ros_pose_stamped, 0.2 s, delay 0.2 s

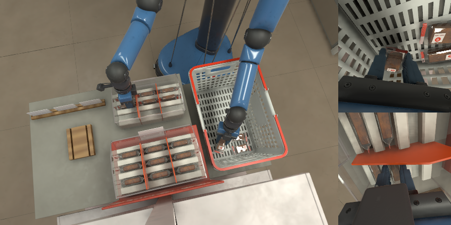R 637 -104 240, 14 12 -98, 76 63 18, 23. L 550 346 55, 35 9 -93, -21 98 1, 35. Base. Camera 828 198 1210, -23 -13 -96, -48 88 0
right_pose: {position: {x: 0.6366, y: -0.1036, z: 0.2401}, orientation: {x: 0.423, y: 0.902, z: 0.083, w: 0.039}}
right_gripper: {position: 0.0227}
left_pose: {position: {x: 0.5502, y: 0.3459, z: 0.0549}, orientation: {x: -0.105, y: 0.977, z: 0.026, w: 0.184}}
left_gripper: {position: 0.0352}
base: {forward: 0.0000, left: 0.0000, turn_left: 0.000}

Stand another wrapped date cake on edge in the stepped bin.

right_pose: {position: {x: 0.6314, y: -0.1054, z: 0.2738}, orientation: {x: 0.427, y: 0.900, z: 0.081, w: 0.032}}
right_gripper: {position: 0.0357}
left_pose: {position: {x: 0.5397, y: 0.3357, z: 0.1026}, orientation: {x: 0.017, y: 0.974, z: 0.082, w: 0.212}}
left_gripper: {position: 0.0347}
base: {forward: -0.0001, left: 0.0000, turn_left: 0.000}
